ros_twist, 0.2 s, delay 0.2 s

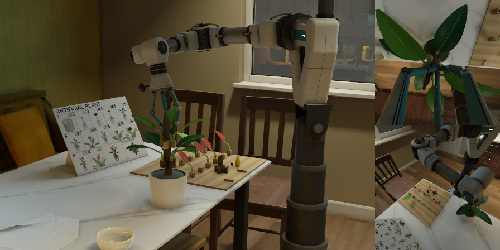R 481 -112 258, -15 23 -96, -89 -45 3, 2, tips 0 -7 198, 4 3 199, -8 5 199. Base. Camera 656 1736 698, -13 -97 -22, -99 13 1

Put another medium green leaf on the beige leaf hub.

twist: {linear: {x: 0.000, y: -0.005, z: -0.019}, angular: {x: 0.01, y: 0.01, z: 0.06}}
gripper: {position: 0.000}
thumb: {thumb_x: 0.000, thumb_y: 0.000, thumb_z: 0.000}
index: {index_x: 0.000, index_y: 0.000, index_z: 0.000}
middle: {middle_x: 0.000, middle_y: 0.000, middle_z: 0.000}
cmd_vel: {linear: {x: 0.000, y: 0.000}, angular: {z: 0.00}}
